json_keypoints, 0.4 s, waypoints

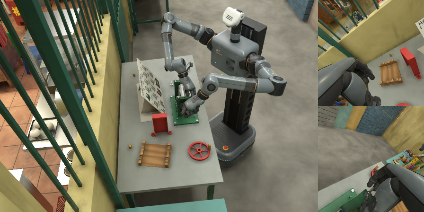R 434 -16 217, 1 0 -100, 20 98 0, 38, tips 19 17 124, 26 71 125, 6 72 125, -13 40 67. L 628 202 360, 0 0 -100, -93 37 0, 42, tips 17 -17 124, 26 -76 125, 6 -76 124, -13 -40 67. Base. Camera 1338 971 1547, -37 -57 -73, -78 62 -9
{"right": {"points": [433.2, -15.4, 336.7, 428.3, -44.1, 216.7, 439.7, 12.5, 216.6], "thumb": [19.1, 17.3, 124.0], "index": [25.7, 71.0, 124.8], "middle": [5.6, 72.0, 124.6], "ring": [-13.1, 40.4, 66.9]}, "left": {"points": [627.7, 201.9, 479.6, 599.1, 213.5, 359.5, 656.8, 190.7, 359.7], "thumb": [16.6, -17.4, 123.8], "index": [26.1, -75.5, 124.8], "middle": [5.6, -76.2, 124.3], "ring": [-13.1, -40.0, 66.8]}, "base": [0.0, 0.0, 0.000]}

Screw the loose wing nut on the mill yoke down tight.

{"right": {"points": [433.0, -15.7, 361.4, 431.0, -43.5, 241.5, 436.7, 11.3, 241.4], "thumb": [16.9, 20.5, 123.4], "index": [25.7, 71.7, 124.8], "middle": [5.6, 72.8, 124.4], "ring": [-13.3, 40.4, 67.0]}, "left": {"points": [627.2, 201.5, 479.8, 598.7, 213.2, 359.7, 656.4, 190.4, 359.8], "thumb": [17.4, -17.6, 123.9], "index": [26.2, -75.6, 124.8], "ring": [-13.1, -40.0, 66.9]}, "base": [0.1, 0.0, 0.000]}
